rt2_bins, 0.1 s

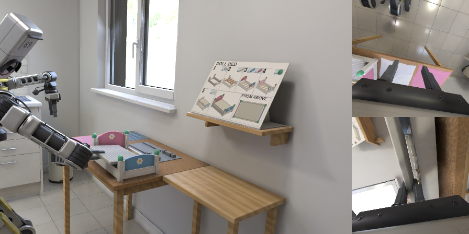R 479 -53 90, 99 0 -10, -10 0 -99, 15. L 348 320 241, 9 0 -100, -1 100 0, 60. Base. Camera -65 -1362 547, 60 78 -18, 80 -60 6

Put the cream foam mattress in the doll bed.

0 127 129 124 128 128 128 255 128 128 128 128 128 128 115 128 128 128
